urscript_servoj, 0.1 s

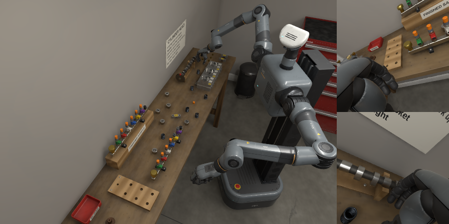R joints 32 131 -76 107 -99 22 -117, 356 -608 79, 1 2 -100, 64 -77 -1, 33, tips 17 22 124, 26 71 125, 6 72 125, -13 40 66. L joints 4 93 -6 108 81 -52 19, 560 464 162, 0 0 -100, -100 7 0, 41, tips 17 -18 124, 26 -75 124, 6 -76 125, -13 -40 67. Torso joints 665. Base. Camera 770 1046 1194, -6 -71 -71, -100 9 0
servoj([0.5587, 2.2856, -1.3274, 1.8672, -1.7229, 0.3869, -2.0410]) # right
rq_move(168) # right
set_thumb([0.017, 0.022, 0.124]) # right
set_index([0.026, 0.071, 0.125]) # right
set_middle([0.006, 0.072, 0.125]) # right
set_ring([-0.013, 0.040, 0.066]) # right
servoj([0.0628, 1.6173, -0.0969, 1.8832, 1.4074, -0.9049, 0.3339]) # left
rq_move(146) # left
set_thumb([0.017, -0.018, 0.124]) # left
set_index([0.026, -0.075, 0.124]) # left
set_middle([0.006, -0.076, 0.125]) # left
set_ring([-0.013, -0.040, 0.067]) # left
set_torso([0.665])
set_base([0.000, 0.000, 0.0000])

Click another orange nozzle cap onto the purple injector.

servoj([0.5376, 2.2728, -1.4335, 1.7495, -1.5372, 0.2839, -2.2307]) # right
rq_move(167) # right
set_thumb([0.017, 0.021, 0.124]) # right
set_index([0.026, 0.071, 0.124]) # right
servoj([0.0659, 1.6160, -0.1001, 1.8830, 1.4051, -0.9057, 0.3349]) # left
set_middle([0.006, -0.076, 0.124]) # left
set_ring([-0.013, -0.040, 0.066]) # left
set_base([0.000, 0.000, -0.0003])
